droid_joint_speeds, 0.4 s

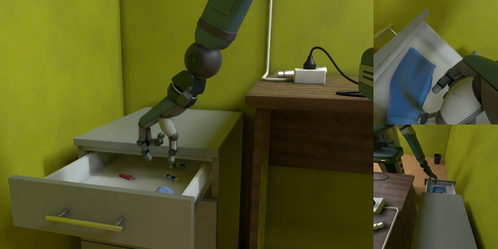R joints -77 54 99 -7 -6, 182 578 125, 5 -6 -100, 14 99 -6, 25, tips 15 19 124, 15 75 125, 7 43 74. Torso joints 476. Camera -507 321 361, 94 26 -22, 27 -96 0

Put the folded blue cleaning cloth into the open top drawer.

[-0.07, 0.44, -0.66, 0.20, 0.17, 0.90, 0.003, 0.023, -0.003, 0.003, -0.024, -0.003, 0.000, 0.000, -0.003, 0.000]
